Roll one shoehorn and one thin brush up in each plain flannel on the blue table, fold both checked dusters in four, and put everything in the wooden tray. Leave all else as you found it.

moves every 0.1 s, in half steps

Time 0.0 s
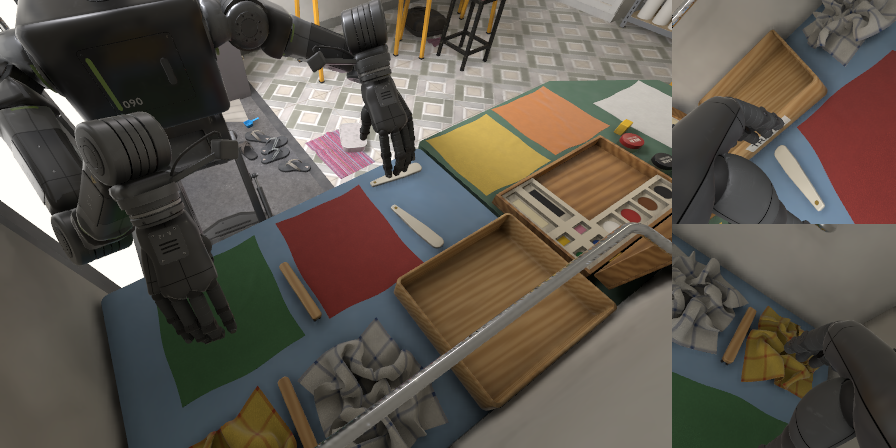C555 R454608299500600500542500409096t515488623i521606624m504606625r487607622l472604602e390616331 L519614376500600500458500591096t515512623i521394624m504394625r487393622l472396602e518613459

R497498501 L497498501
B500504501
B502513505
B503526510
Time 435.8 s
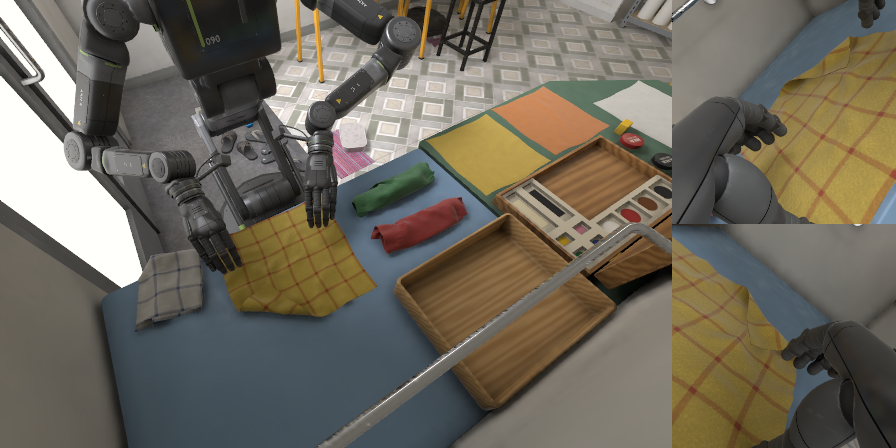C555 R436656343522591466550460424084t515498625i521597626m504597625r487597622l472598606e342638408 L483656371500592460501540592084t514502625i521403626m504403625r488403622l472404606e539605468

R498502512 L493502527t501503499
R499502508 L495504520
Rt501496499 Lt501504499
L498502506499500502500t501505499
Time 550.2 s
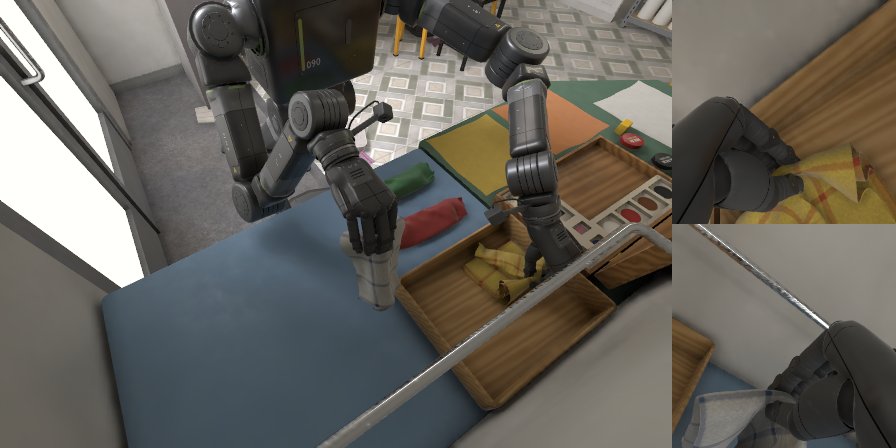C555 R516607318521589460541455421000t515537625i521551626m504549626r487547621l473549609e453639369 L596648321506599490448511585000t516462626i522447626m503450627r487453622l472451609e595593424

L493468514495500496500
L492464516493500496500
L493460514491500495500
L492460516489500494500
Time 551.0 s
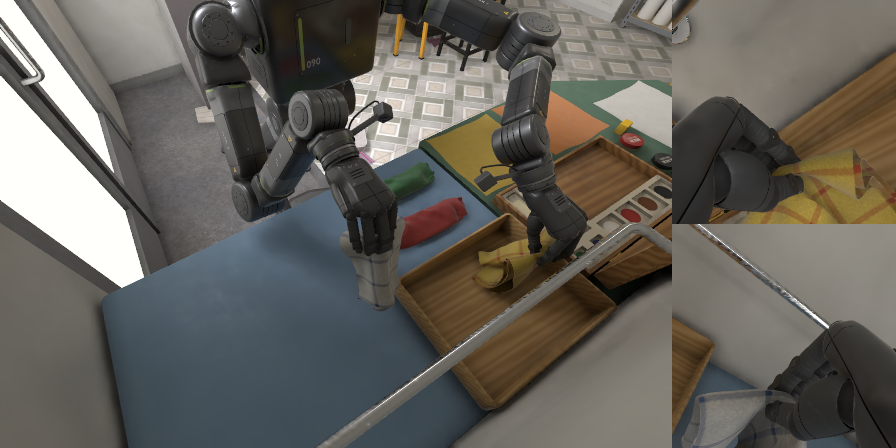C555 R516607318521589460541455421000t515537625i521551626m504549626r487547621l473549609e453639369 L593633326514596476450528582000t516462626i522447626m503450627r487453622l472451609e602589432

L494452513486500491500
L494452511486500491500
L495458509484500490500
L496468507482500490500
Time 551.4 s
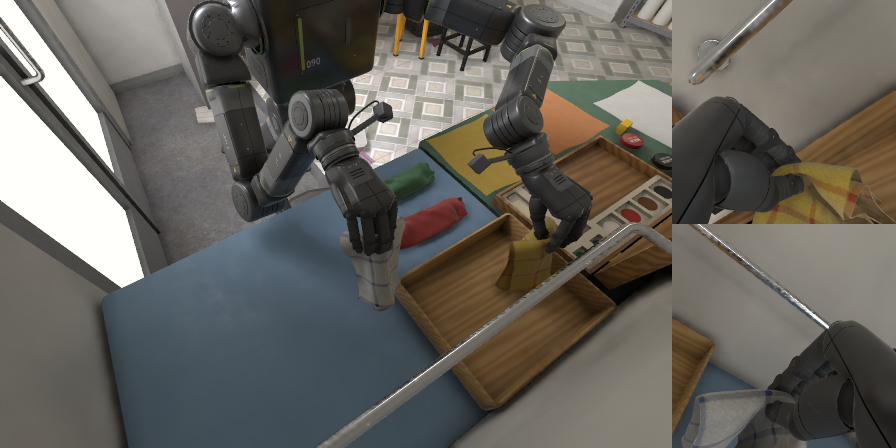C555 R516607318521589460541455421000t515537625i521551626m504549626r487547621l473549609e453639369 L593624327521592466452540578000t516462626i522447626m503450627r487453622l472451609e604586435

L496482505482500490500
L499492504482500490500
L502496501482500490500
L501498496482500490500
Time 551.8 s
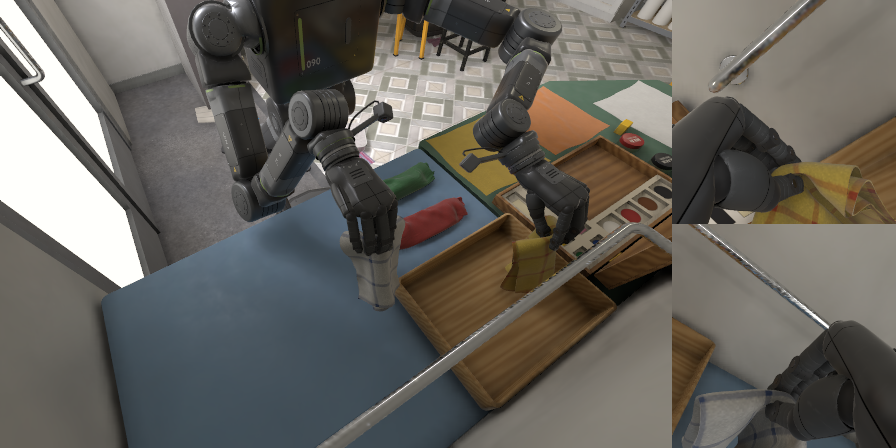C555 R516607318521589460541455421000t515537625i521551626m504549626r487547621l473549609e453639369 L593622327527585455456553572000t516462626i522447626m503450627r487453622l472451609e605589438

L503500492482500490500
L504498493482500490500
L504498493486500491500
L504498495489500494500e500504500
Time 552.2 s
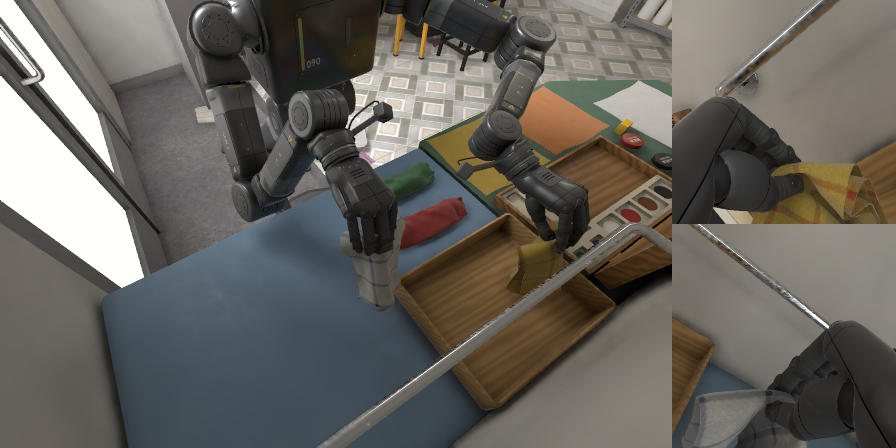C555 R516607318521589460541455421000t515537625i521551626m504549626r487547621l473549609e453639369 L595622325533578446459563566000t516462626i522447626m503450627r487453622l472451609e604593439

hold
hold
L497496501
hold
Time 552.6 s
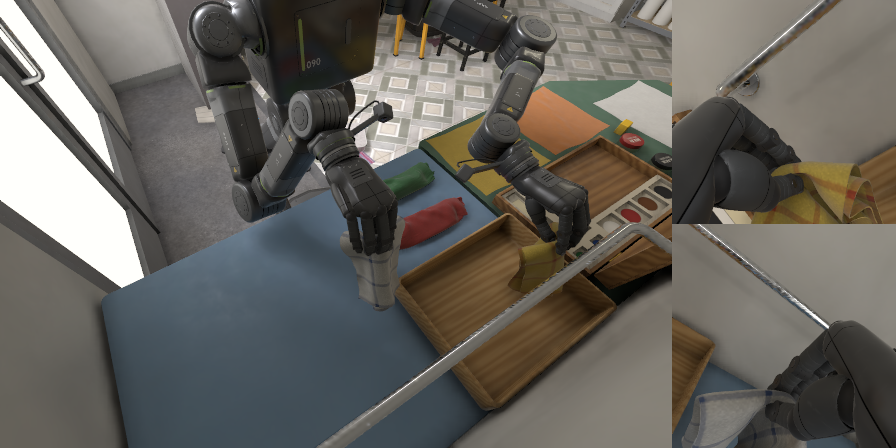C555 R516607318521589460541455421000t515537625i521551626m504549626r487547621l473549609e453639369 L595622325533577445460564565000t516462626i522447626m503450627r487453622l472451609e604593438

hold
hold
hold
hold
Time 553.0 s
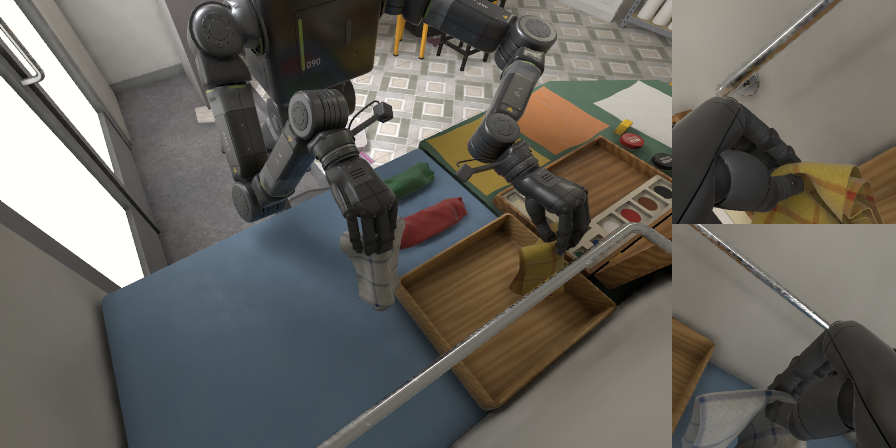C555 R516607318521589460541455421000t515537625i521551626m504549626r487547621l473549609e453639369 L595622325533577445460564565000t516462626i522447626m503450627r487453622l472451609e604593438

hold
hold
hold
hold
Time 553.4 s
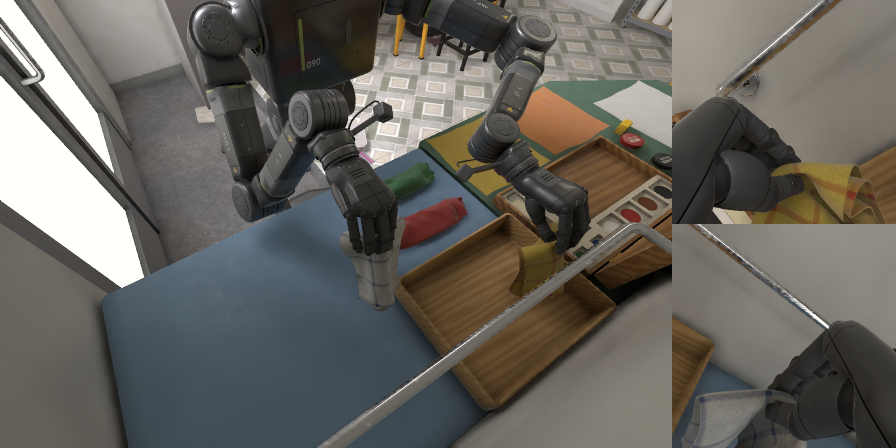C555 R516607318521589460541455421000t515537625i521551626m504549626r487547621l473549609e453639369 L595622325533577445460564565000t516462626i522447626m503450627r487453622l472451609e604593438

hold
hold
hold
hold
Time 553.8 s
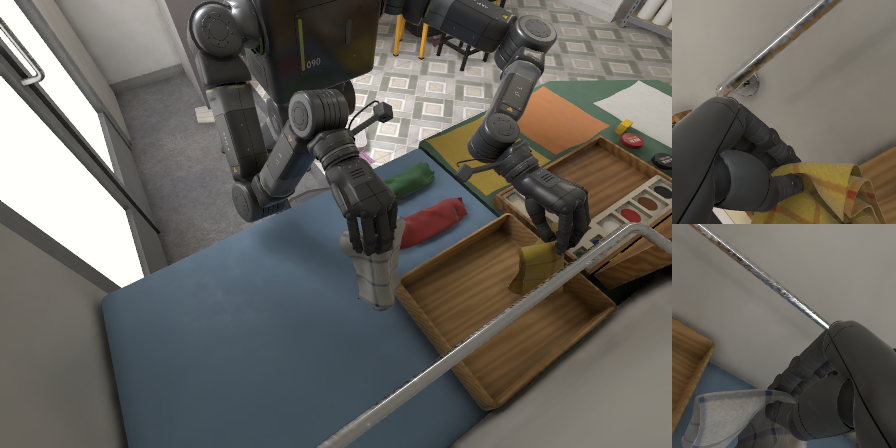C555 R516607318521589460541455421000t515537625i521551626m504549626r487547621l473549609e453639369 L595622325533577445460564565000t516462626i522447626m503450627r487453622l472451609e604593438

hold
hold
hold
hold
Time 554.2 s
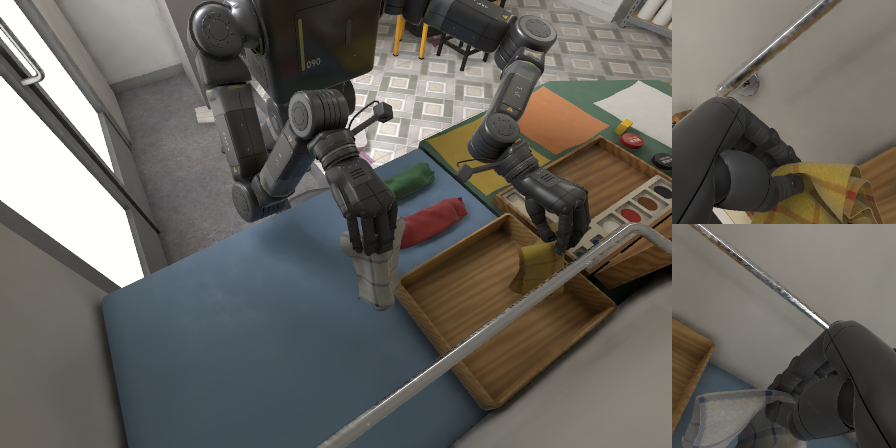C555 R516607318521589460541455421000t515537625i521551626m504549626r487547621l473549609e453639369 L595622325533577445460564565000t516462626i522447626m503450627r487453622l472451609e604593438

hold
hold
hold
hold
R512498508496498499500e492496493 L494488511502500501500
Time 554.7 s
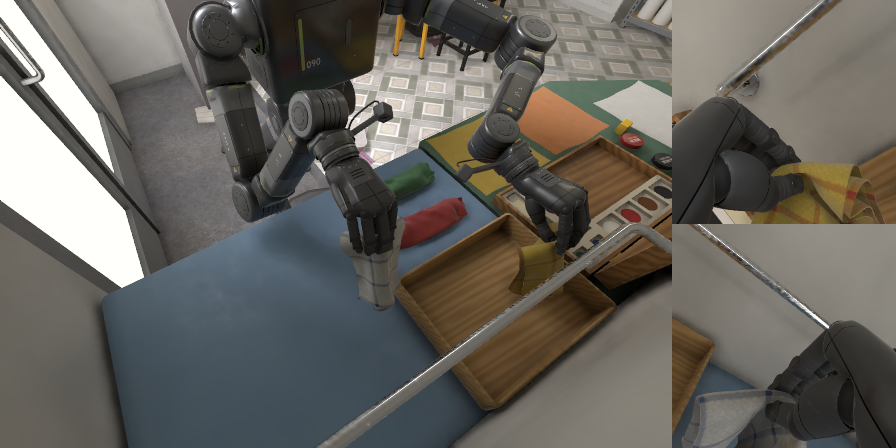C555 R516607318521589460541455421000t515537625i521551626m504549626r487547621l473549609e453639369 L595622325533577445460564565000t516462626i522447626m503450627r487453622l472451609e604593438

R526498515494496498500e485492488 L489478520504500501500
R541498516493494496500e498494493 L486466527506500502500
R554498510493494496500e506490489 L486462533509500505500
R563502502493494496500e510484482 L485462537509500505500
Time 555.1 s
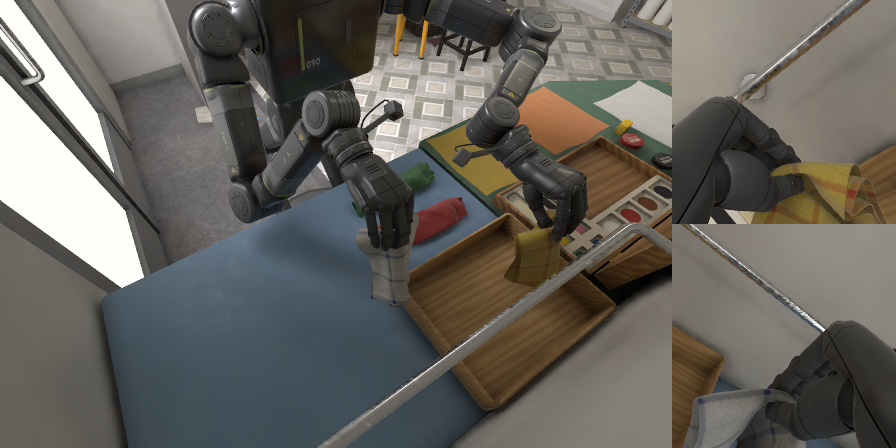C555 R525607320525587457543450425000t515537625i521551626m504549626r487547621l473549609e452638367 L592617330532580448458560568000t516462626i522447626m503450627r487453622l472451609e606589441

R563500494495496496500e517482482 L485462537509500505500
R563502490495496496500e516478478 L484472539509500505500
R562500485493496496500e516478478 L484474541507500504500
R559504482491498495500e515480482 L485480544507500504500
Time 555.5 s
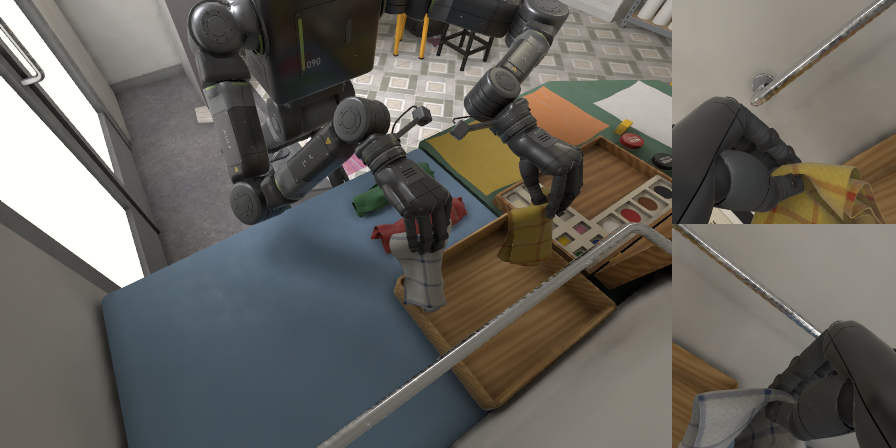C555 R538608318528584454544446428000t515537625i521551626m504549626r487547621l473549609e456633363 L589611338529583453456555571000t516462626i522447626m503450627r487453622l472451609e609585445

R556506483491500495500t501513496i500493497e513478481 L485482544509500505500
R555510483490500492500t501514495i499492497m500497498e512484489 L488488549509502505500
R553518480488500492500t501516495i499491497e510488491 L488490555509504505500
R553524480486498491500t501514495i499492497e507488492 L489490562511506506500
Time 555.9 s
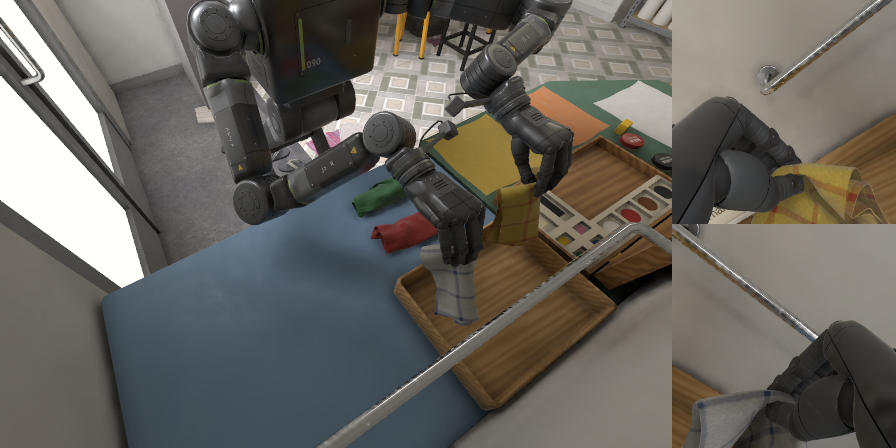C555 R551611314531580448541439432000t515537625i521550626m504549625r487547621l473549609e459630360 L586609348525587457456549575000t516462626i522447626m503450627r487453622l472451609e612582451

R551526475486498491500t502516495e510492497 L491490564511506504500
R543528468488500492500t502517494i499490496m501496498 L491492563511506504500
R538530464489500494500t502518494i498489496m501495498 L489494562509508505500
R531528460491500495500 L491494556509508505500
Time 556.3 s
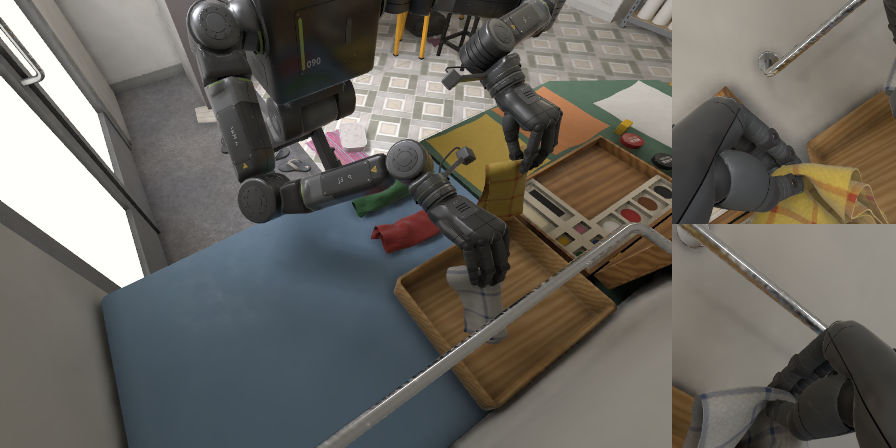C555 R560616308535574442538432437000t515538625i522551626m504549626r487547621l473549609e462629360 L585608360521590462457543580000t516462626i522447626m503450627r487453622l472451609e615580461

R527526458491500495500 L494494549507506504500
R521526458493500496500 L496494537506504502500
R519522462495500496500 L495496526504504501500
R515516469497500497500 L495496513
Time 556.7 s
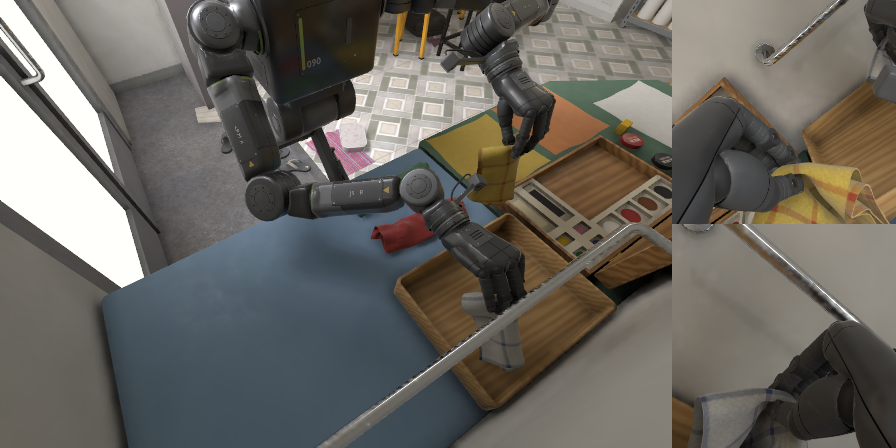C555 R566622300537570439537428441000t514538625i520551626m504549626r487547621l473549609e465628361 L584607369517592465460538583000t516462626i522447626m503450627r487453622l472451609e616578468

R510512478t502513496i500491497m500497498
R504504489t501510498i500493498m500498499 L497498503
Rt501510497
L497498501
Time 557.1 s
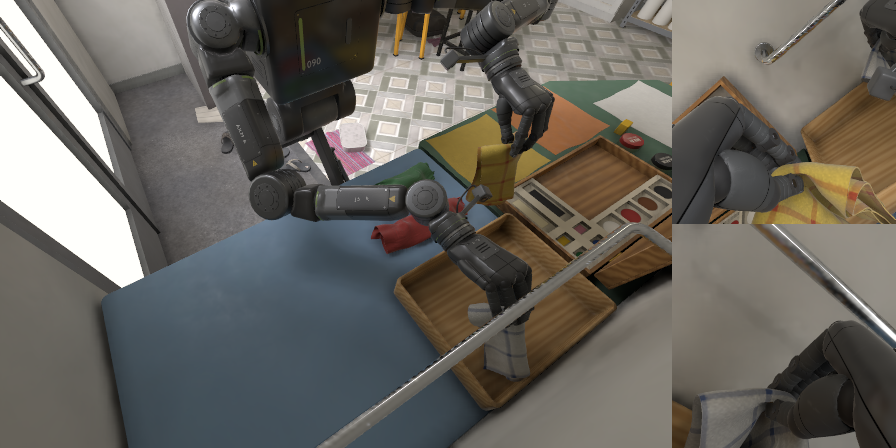C555 R569624295538569438536427442000t515537625i521551626m504549626r487547621l473549609e467628361 L583607370516593466460538584000t516462626i522447626m503450627r487453622l472451609e616578469

R497498503m500497499
hold
hold
hold
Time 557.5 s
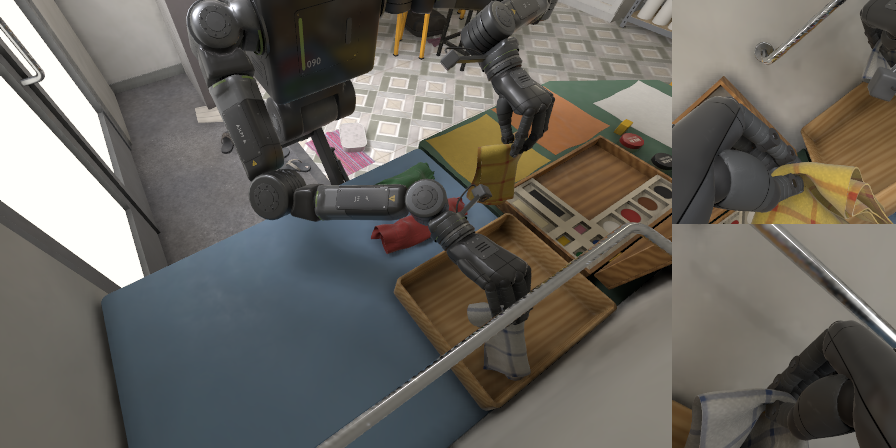C555 R569624296538569438536427442000t515537625i521551626m503549626r487547621l473549609e467628362 L584607370516593466460538584000t516462626i522447626m503450627r487453622l472451609e616578469

R496496499
L496498501
hold
hold
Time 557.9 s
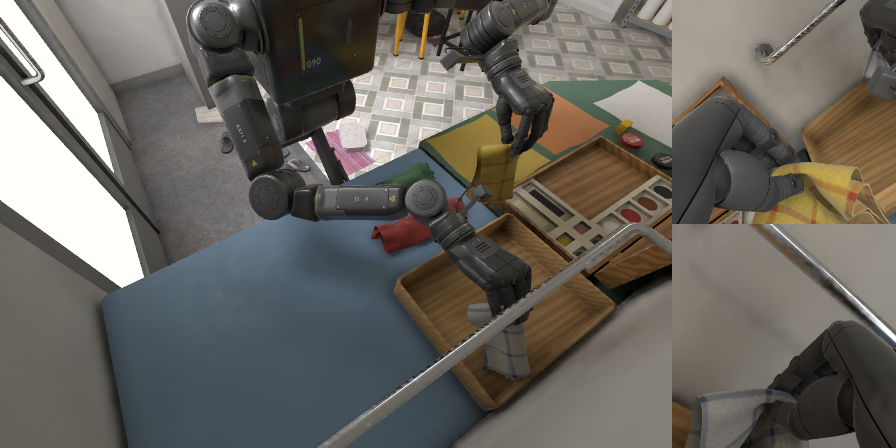C555 R568624295538569438536427442000t515537625i521551626m503549626r487547621l473549609e467628361 L583607370516593466460538584000t516462626i522447626m503450627r487453622l472451609e616578469

hold
hold
hold
hold
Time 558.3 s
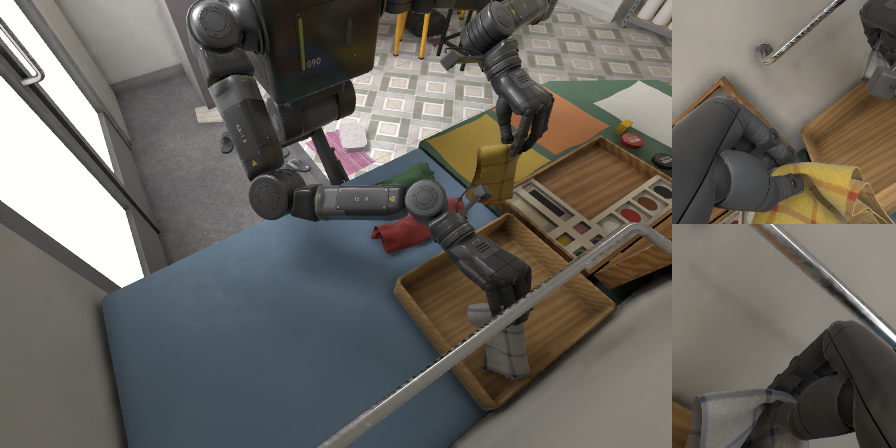C555 R568624295538569438536427442000t515537625i521551626m503549626r487547621l473549609e467628361 L583607370516593466460538584000t516462626i522447626m503450627r487453622l472451609e616578469

hold
hold
R498504499
R498512499504500501500e499498496
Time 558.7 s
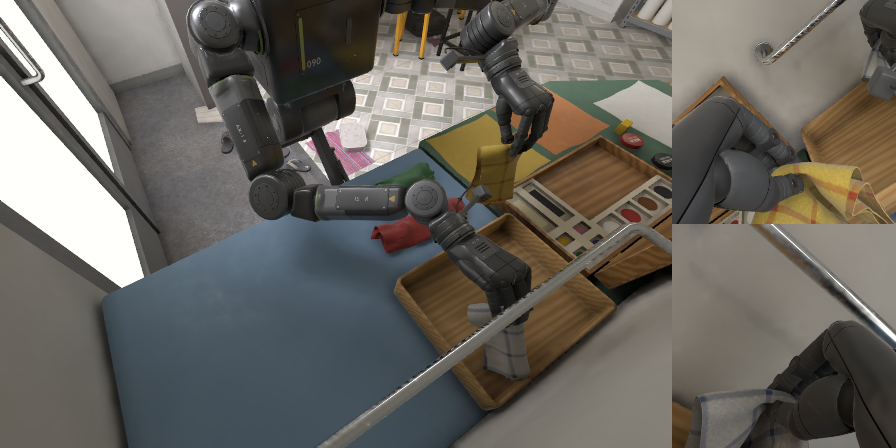C555 R568624295538568438536427442000t515537625i521551626m503549626r487547621l473549609e467628361 L583607370516593466460538584000t516462626i522447626m503450627r487453622l472451609e616578469

R498518499e499498496
R497518501503500503500
R496518507503500503500
R491516514
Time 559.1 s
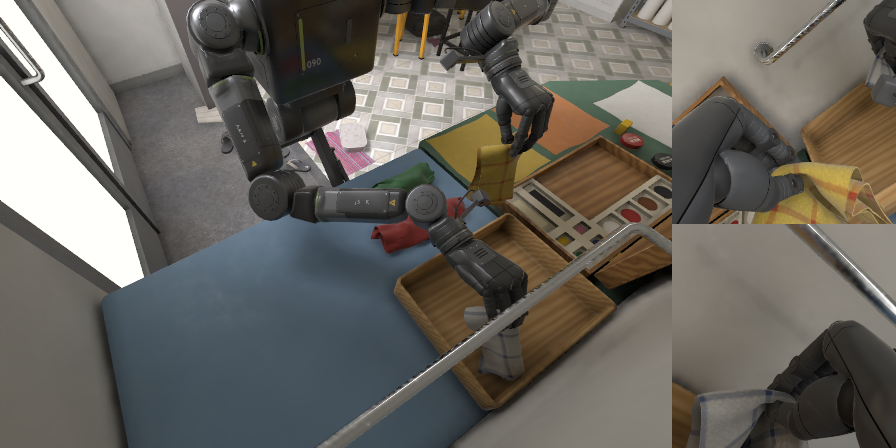C555 R568629296536571440537430440000t515537625i521551626m503549626r487547621l473549609e467628361 L583607370516593466460538584000t516462626i522447626m503450627r487453622l472451609e616578469

R485514520502500501500
R483510524
R484512522502500501500
R485512520
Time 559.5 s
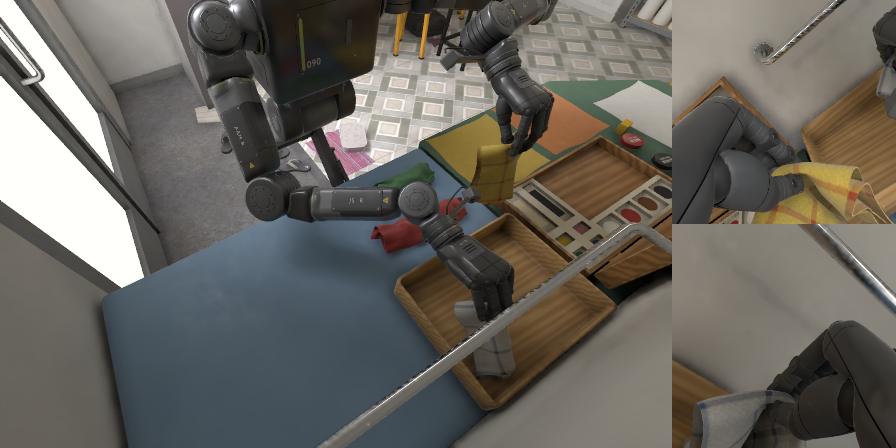C555 R566632300536572441538431439000t515537625i521551626m503549626r487547621l473549609e464631363 L583607370516593466460538584000t516462626i522447626m503450627r487453622l472451609e616578469

R485512520502500501500
R485512520
R487512521504500501500
R487512521
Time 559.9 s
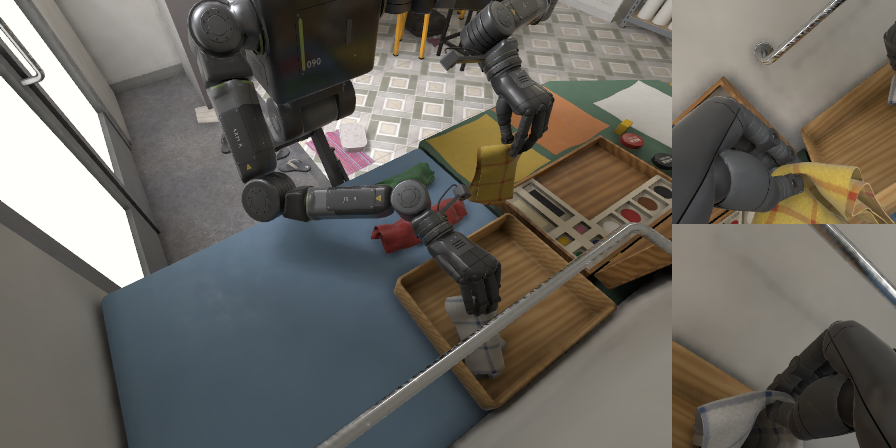C555 R563635304535573442538432438000t515537625i521551626m503549626r487547621l473549609e461634365 L583607370516593466460538584000t516462626i522447626m503450627r487453622l472451609e616578469

R487510521504500501500
R485510520
R487510521503500503500
R487510521505500504500
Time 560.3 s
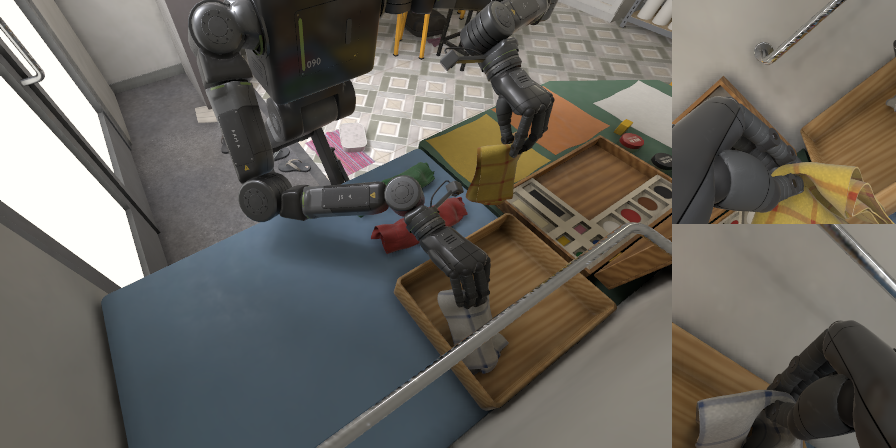C555 R561637308535574443539433436000t515537625i521551626m503549626r487547621l473549609e458636367 L583607370516593466460538584000t516462626i522447626m503450627r487453622l472451609e616578469

R485510520505500504500
R485508520506500502500e487504500
R487508519508500503500
R490506518508500503500
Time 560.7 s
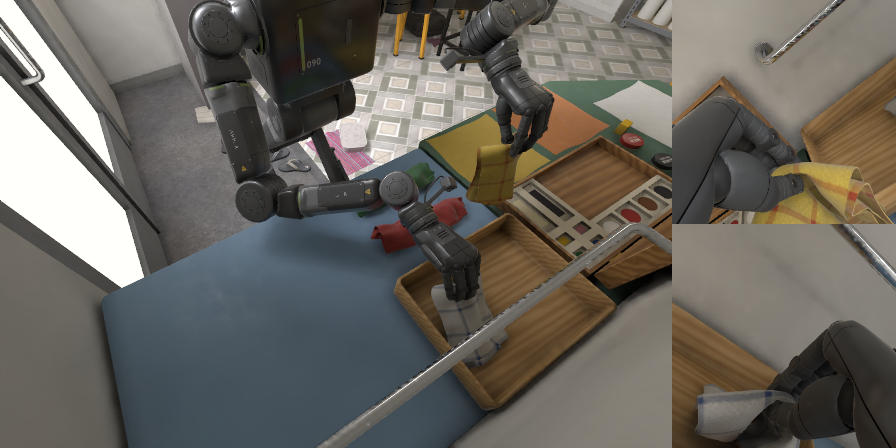C555 R558640312533578446540437434000t515537625i521551626m503549626r487547621l473549609e456638367 L583607370516593466460538584000t516462626i522447626m503450627r487453622l472451609e616579469

R491504514505500504500
R492502510
R494500506
R495500502
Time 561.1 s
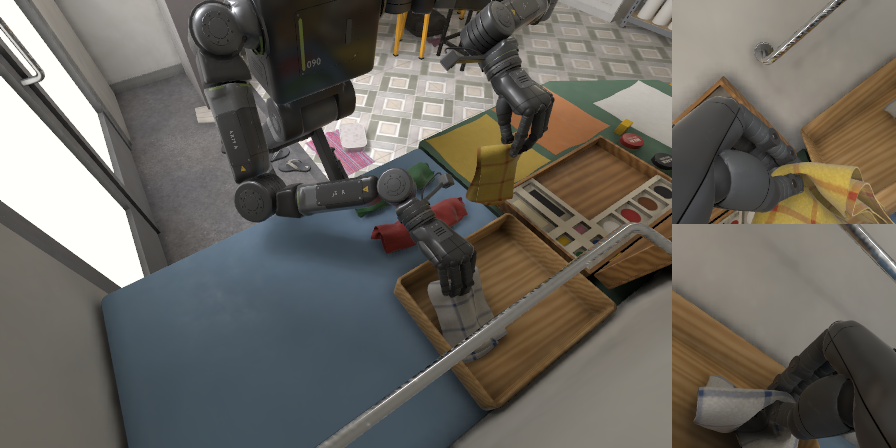C555 R557641315531580448542440432000t515537625i521551626m503549626r487547621l473549609e455638368 L583607370516593466460538584000t516462626i522447626m503450627r487453622l472451609e616578469

hold
hold
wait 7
R496502505504500501500
R495506509507500504500
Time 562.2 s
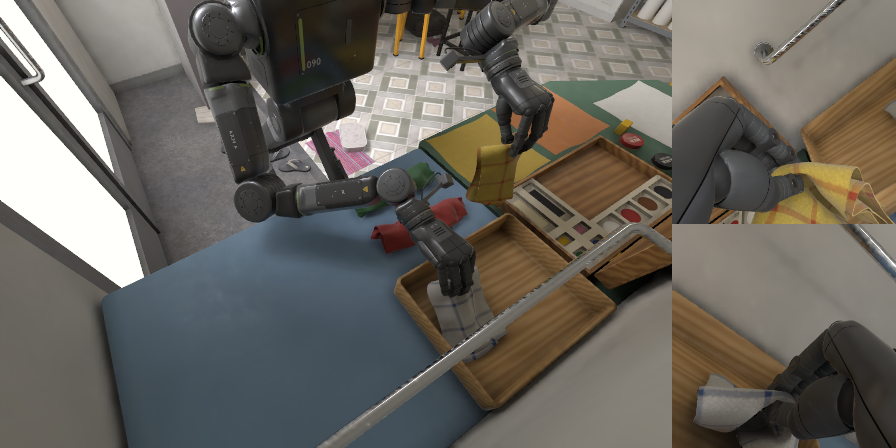C555 R556642315531580449542440432000t515537625i521551626m503549626r487547621l473549609e455638368 L583607370516593466460538584000t516462626i522447626m503450627r487453622l472451609e616578469

R495508515511500506500
R495510515513500506500
R497512516514500507500
R497512514516500510500
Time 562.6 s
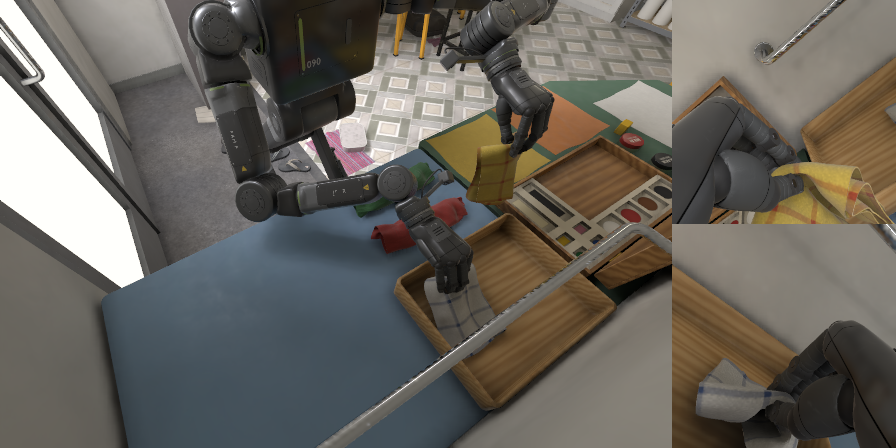C555 R556645318527586456545449427000t515537625i521551626m503549626r487547621l473549609e456638368 L583607370516593466460538584000t516462626i522447626m503450627r487453622l472451609e616578469

R500512513516500510500
R501514509518500510500
R504514508518500510500
R504510508518500510500
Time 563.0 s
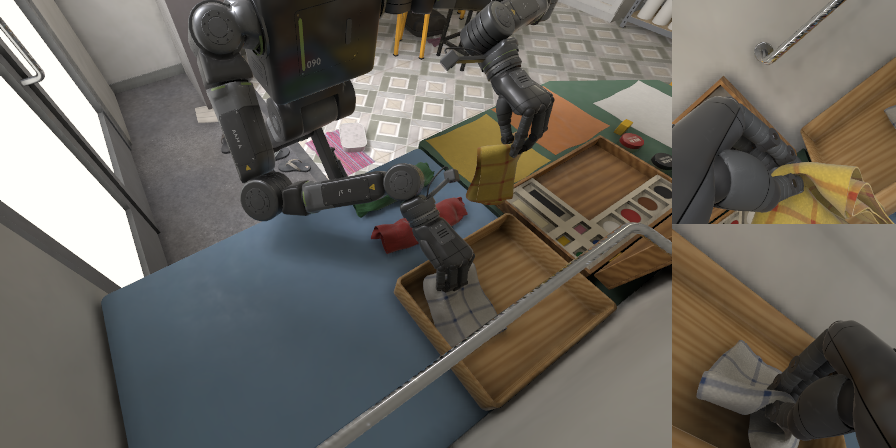C555 R556648320520592467548461421000t515537625i521551626m503549626r487547621l473549609e459637368 L583607370516593466460538584000t516462626i522447626m503450627r487453622l472451609e616578469

R506510508516500510500
R504510506516500510500
R503508503513500506500
R501502503509500505500
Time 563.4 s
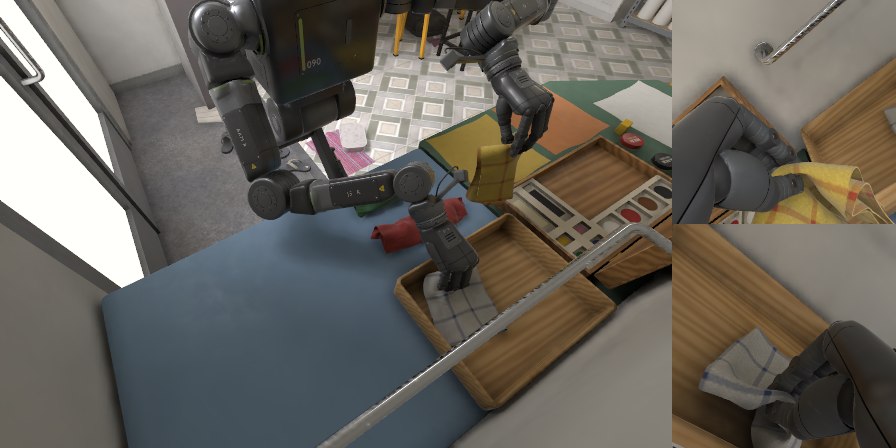C555 R557651322514596477550474418000t515537625i521551626m503549626r487547621l473549609e464635368 L583607370516593466460538584000t516462626i522447626m503450627r487453622l472451609e616578469

R499502502
hold
hold
hold
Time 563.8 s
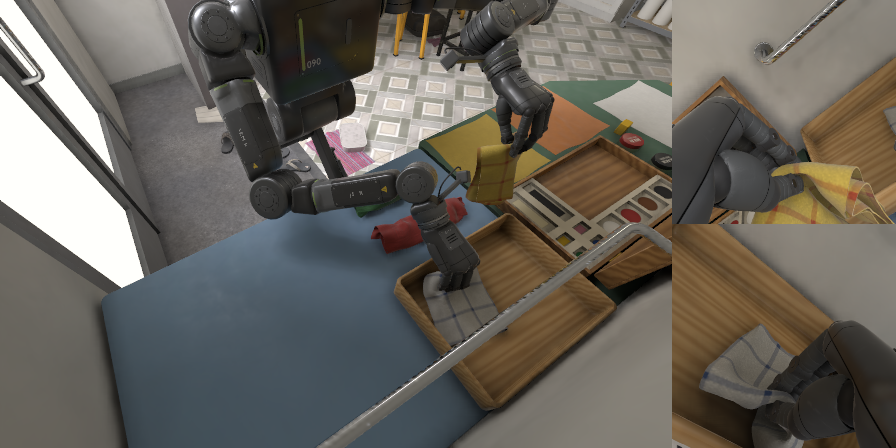C555 R557651322512597479551476417000t515537625i521551626m503549626r487547621l473549609e465635367 L583607370516593466460538584000t516462626i522447626m503450627r487453622l472451609e616578469

R500496500501494498500
R500496500502488501500e489492488
R500496500502482501500
R502498501502478501500
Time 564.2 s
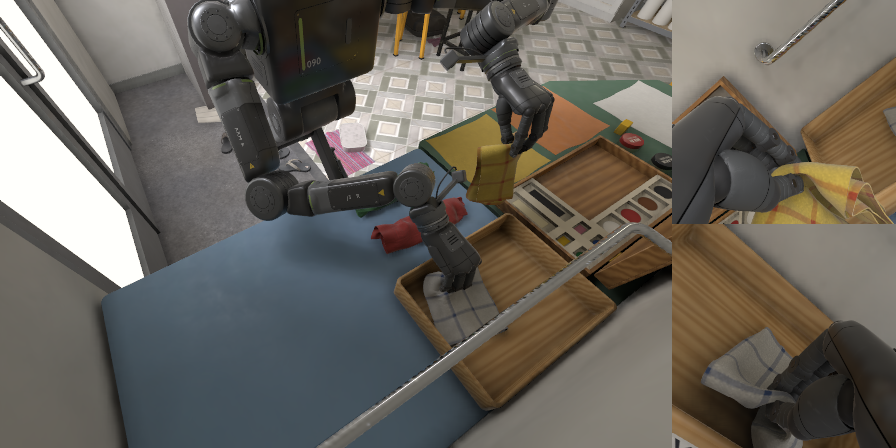C555 R558651322513597481557477421000t515537625i521551626m503549626r487547621l473549609e463633366 L583607370516593466460538584000t516462626i522447626m503450627r487453622l472451609e616578469

R504498501504476501500
R504498501504476501500
R504498501503476503500
R504498501503478503500
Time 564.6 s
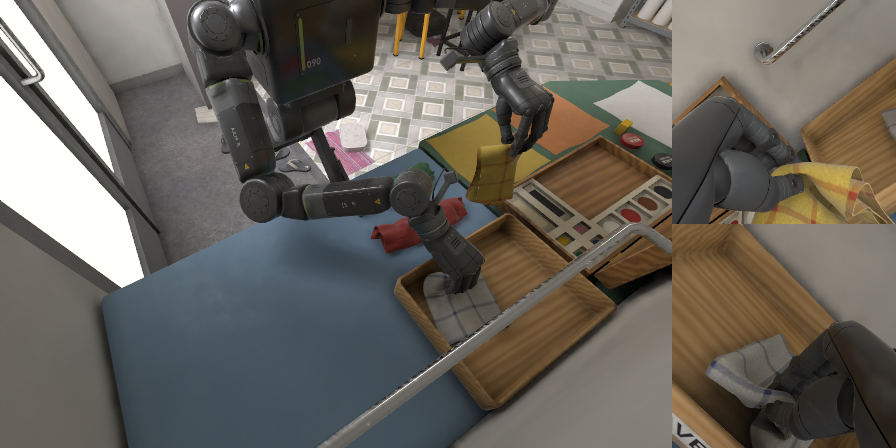C555 R559651323515598486570480432000t515537625i521551626m503549626r487547621l473549609e461632363 L583607370516593466460538584000t516462626i522447626m503450627r487453622l472451609e616578469

R502500501503478503500
R502504501503478503500
R504506501505478504500
R503504503505480504500
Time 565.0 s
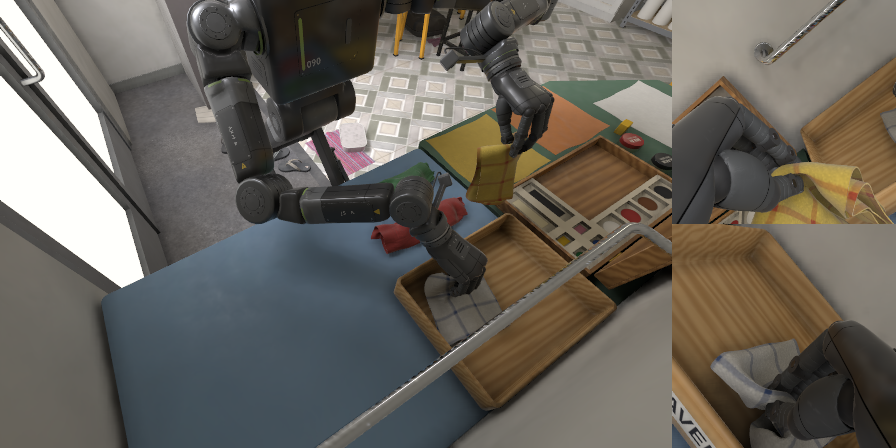C555 R561653323513599491582484444000t515537625i521551626m503549626r487547621l473549609e460629360 L583607370516593466460538584000t516462626i522447626m503450627r487453622l472451609e616578469

R501504503503486503500
R499502502501490503500
hold
R498498499500498500500
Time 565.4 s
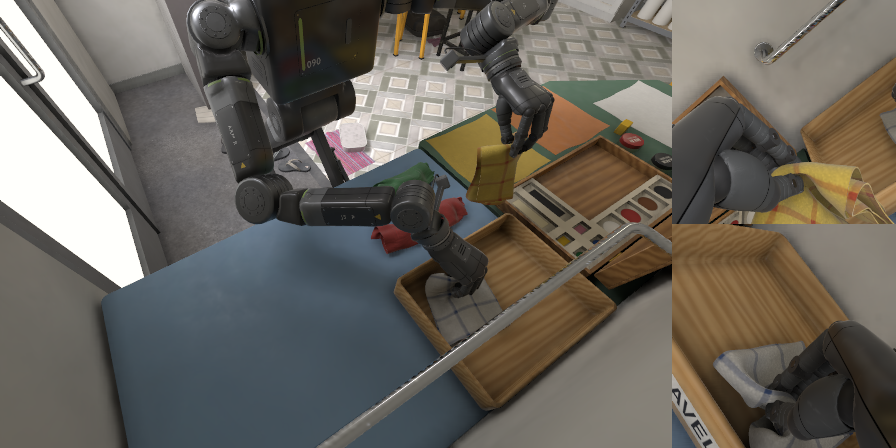C555 R561653323512599493585486449000t515537625i521551626m503549626r487547621l473549609e460628359 L583607370516593466460538584000t516462626i522447626m503450627r487453622l472451609e616578469

hold
hold
hold
R497488497498510495500 L496496499
R497476490492520491500 L493496496
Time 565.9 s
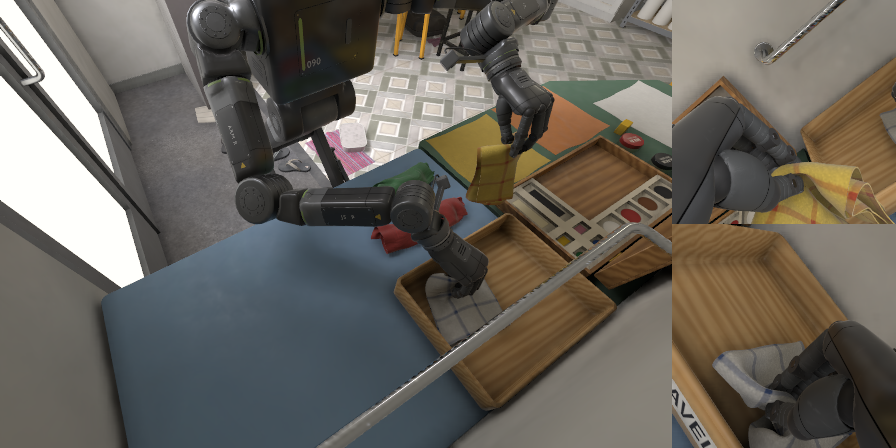C555 R561653323513599492584485448000t515537625i521551626m503549626r487547621l473549609e460628359 L583607370516593466460538584000t516462626i522447626m503450627r487453622l472451609e616578469

R494462485489526488500 L487496487500498500500
R493452483488530485500 L484498480
R491446482490532486500 L481498476500498500500
R490444486491530489500t501512497 L480498478
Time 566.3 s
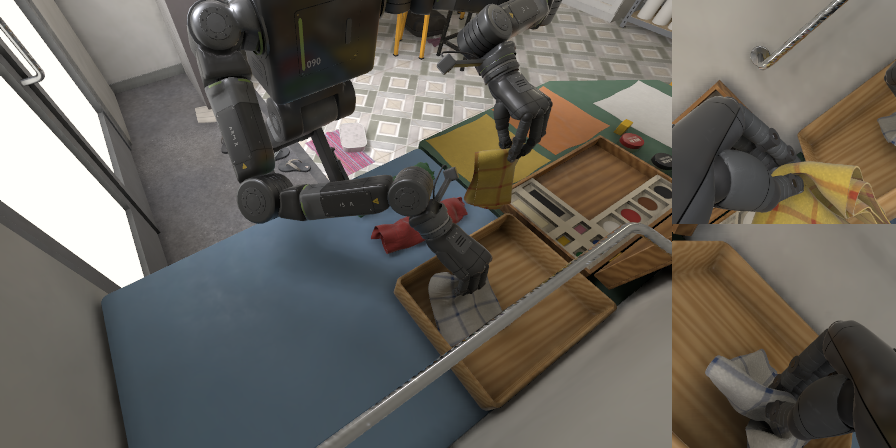C555 R560645319519597483571474435000t515537625i521551626m503549626r487547621l473549609e461630361 L581607367516593466459538583000t516462626i522447626m503450627r487453622l472451609e615579463

R486440491490528492500t501511497e511494498 L484498480500498500500
R484436492489526494500 L486498480e493494470
R484430492491522495500e513480487 L483496482501498498500
R483430494493520496500e507468475 L483496482
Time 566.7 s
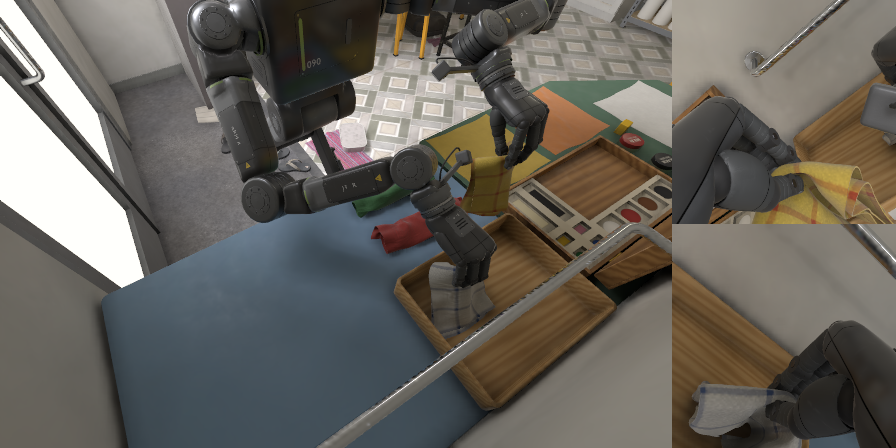C555 R558631317520594471554465424000t514537625i521551626m503549626r487547621l473549609e463628360 L578607362517593467458537583000t516462626i522447626m503450627r487453622l472451609e614578457

R479432493495514496500e502466471 L481496481500498500500
R473438493e498472476 L481498481
R464438500500502500500e492480480 L483498482
R456440512 L483498482
